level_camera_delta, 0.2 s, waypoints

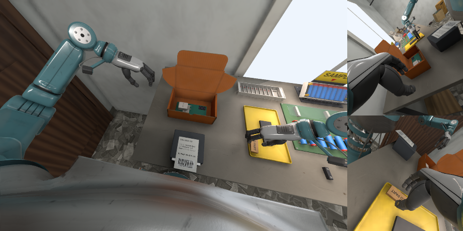R 343 465 146, -1 100 0, -96 -1 29, 43, tips 15 18 125, 21 75 126, 4 76 125. L -128 353 363, 21 98 0, -98 21 2, 46, tips 15 -16 124, 21 -77 125, 4 -78 125. Base. Camera 1303, 0 86 51, 100 0 0

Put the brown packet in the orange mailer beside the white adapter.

R504510499500500500499t500500500i500500500m500500500 L500500500500500500499t500500500i500499500m500499500
